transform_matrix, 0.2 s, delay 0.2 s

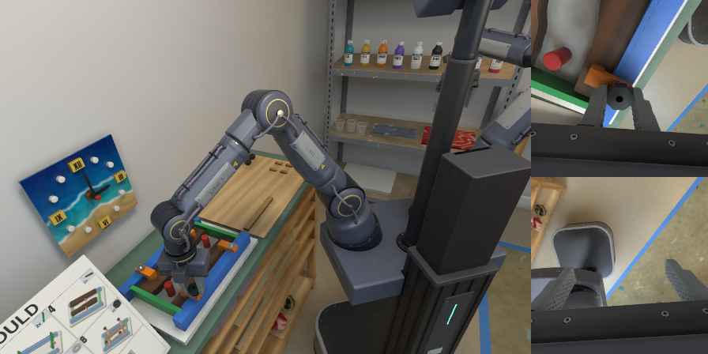R 312 -317 1136, 0 0 -100, 0 -100 0, 110. L -77 633 949, 0 0 -100, -29 -96 0, 29. Base. Camera -591 507 1591, 82 -12 -56, -20 -98 -7
right matrix: 1.000 0.000 -0.001 0.312 0.000 -1.000 0.000 -0.317 -0.001 0.000 -1.000 1.136; gripper: 0.110
left matrix: 0.958 -0.287 -0.001 -0.077 -0.287 -0.958 -0.002 0.633 0.000 0.002 -1.000 0.949; gripper: 0.029
base: 0.000 0.000 0.000

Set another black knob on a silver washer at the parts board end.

left matrix: 0.955 -0.295 -0.002 -0.076 -0.295 -0.955 -0.001 0.633 -0.001 0.001 -1.000 0.949; gripper: 0.040
